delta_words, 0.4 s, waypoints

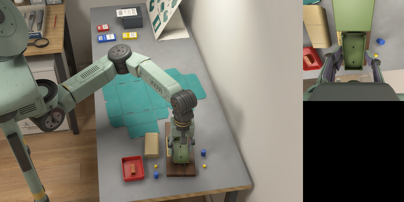R 92 1111 889, 0 100 0, 100 0 -1, 62. Base. Camera 1183, -1 69 72, 100 2 0

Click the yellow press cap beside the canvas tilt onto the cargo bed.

R up 4 open 8 B500500500
